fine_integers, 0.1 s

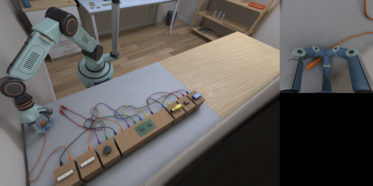R 437 -421 3, 35 -4 -94, 39 -90 18, 0, tips 0 -7 134, 5 3 134, -6 4 134. Base. Camera 885 -190 636, -50 38 -78, 54 84 6
43651,-42088,299,29152,6428,5115,0,0,-713,13352,517,259,13424,-574,439,13387,0,0,0

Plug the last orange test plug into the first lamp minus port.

43758,-41010,299,29172,6422,5113,0,0,-223,13009,-249,-112,12817,116,-74,12865,-7,0,-2
